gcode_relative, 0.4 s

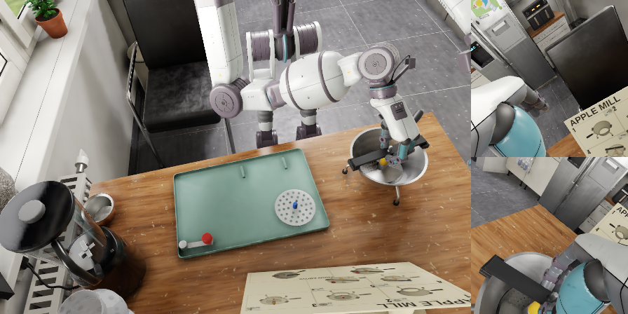R 468 201 900, 2 -1 -100, 97 23 2, 17, tips 21 37 153, 34 74 154, 9 74 154. L 770 183 1175, 0 0 -100, -100 0 0, 119, tips 22 14 152, 30 -130 154, 6 -130 154. Camera 962 -180 1645, -59 -5 -81, 8 99 -12

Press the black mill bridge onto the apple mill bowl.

T1 G91 G1 X-0.4 Y0.1 Z8.5 A0.0 B0.0 C0.0 S2.0
T1 M100 (index) -0.3 -1.0 0.7
T1 M100 (middle) -0.8 -0.9 -1.0
T2 G91 G1 X-0.1 Y0.2 Z0.0
